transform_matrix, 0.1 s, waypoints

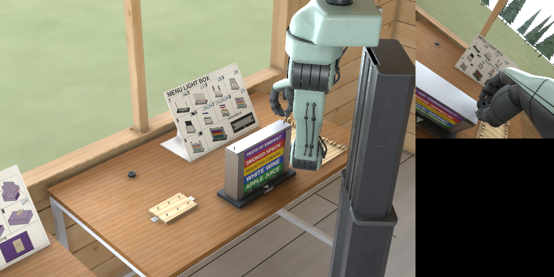R 93 -520 275, 0 0 -100, 70 -71 1, 21, tips 19 37 148, 30 77 150, 8 76 149, -13 51 67. Base. Camera 301 1439 1344, 3 -85 -52, -100 -3 -1
matrix: 0.712 0.702 0.005 0.093 0.702 -0.712 -0.003 -0.520 0.002 0.005 -1.000 0.275; gripper: 0.021; thumb: 0.019 0.037 0.148; index: 0.030 0.077 0.150; middle: 0.008 0.076 0.149; ring: -0.013 0.051 0.067
base: 0.000 0.000 0.000

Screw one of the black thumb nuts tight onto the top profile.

matrix: 0.709 0.705 -0.004 0.085 0.705 -0.710 -0.001 -0.520 -0.004 -0.002 -1.000 0.263; gripper: 0.006; thumb: 0.020 0.049 0.145; index: 0.030 0.072 0.148; middle: 0.007 0.072 0.148
base: 0.000 0.000 -0.001
